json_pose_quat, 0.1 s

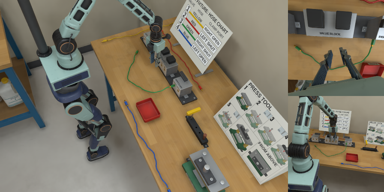R 479 -184 112, 0 -1 -100, 24 -97 1, 30. Camera -121 -1124 1319, 29 51 -81, 88 -48 1
{"arm": {"position": [0.479, -0.184, 0.112], "rotation": [0.007, 0.993, 0.121, 0.000], "gripper": 0.030}}

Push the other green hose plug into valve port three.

{"arm": {"position": [0.477, -0.130, 0.112], "rotation": [0.004, 0.983, 0.184, -0.003]}}
